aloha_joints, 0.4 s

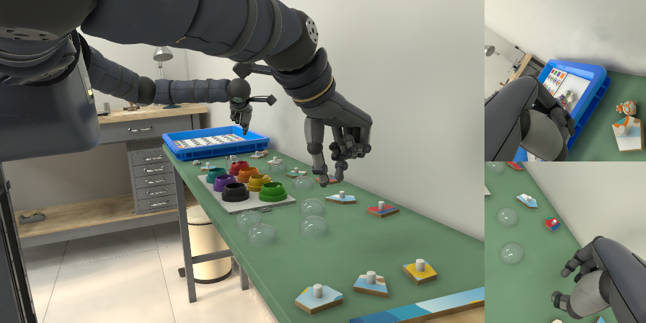R joints 107 82 -115 122 76 -47 20, 470 -310 138, 0 0 -100, 91 42 0, 12, tips 15 28 124, 15 66 125, 7 44 74, -10 41 66, -21 39 60. L joints 58 54 -65 89 17 -101 86, 579 490 92, -4 36 -93, -45 -84 -31, 0, tips 24 -44 80, 18 -46 124, 6 -44 74, -10 -40 66, -22 -39 60. Torso joints 665. Base. Camera 179 -829 301, 27 94 -22, 95 -30 -8
[1.017, 0.940, -1.138, 1.547, 0.298, -1.756, 1.502, 0.00, 0.024, -0.044, 0.080, 0.018, -0.046, 0.124, 0.006, -0.044, 0.074, -0.010, -0.040, 0.066, -0.022, -0.039, 0.060, 1.873, 1.428, -2.006, 2.133, 1.319, -0.819, 0.357, 0.13, 0.015, 0.028, 0.124, 0.015, 0.066, 0.125, 0.007, 0.044, 0.074, -0.010, 0.041, 0.066, -0.021, 0.039, 0.060, 0.665, 0.000, 0.000, 0.000]

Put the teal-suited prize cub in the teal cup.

[1.019, 0.954, -1.128, 1.574, 0.322, -1.791, 1.486, 0.00, 0.024, -0.044, 0.080, 0.016, -0.048, 0.124, 0.006, -0.043, 0.075, -0.010, -0.040, 0.066, -0.022, -0.039, 0.060, 1.873, 1.428, -2.006, 2.133, 1.318, -0.819, 0.357, 0.13, 0.015, 0.028, 0.125, 0.015, 0.066, 0.125, 0.007, 0.044, 0.074, -0.010, 0.041, 0.067, -0.021, 0.039, 0.060, 0.665, 0.000, 0.000, 0.000]
